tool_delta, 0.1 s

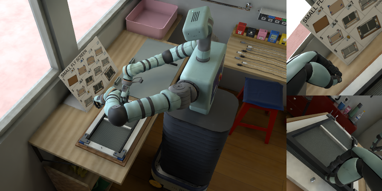R -110 1328 1119, 4 100 -6, -47 -3 -88, 5, tips 13 28 105, 19 45 106, 3 47 105. L -258 1258 1026, -8 100 4, 90 9 -42, 0, tips 12 -35 104, 18 -42 105, 4 -41 105. Base. Camera 1384, 0 75 66, 100 0 0

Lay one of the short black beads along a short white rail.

R500499502500498500495t503517494i498488495m500495498 L500500500t501497499i500503499m500501500 B500500500
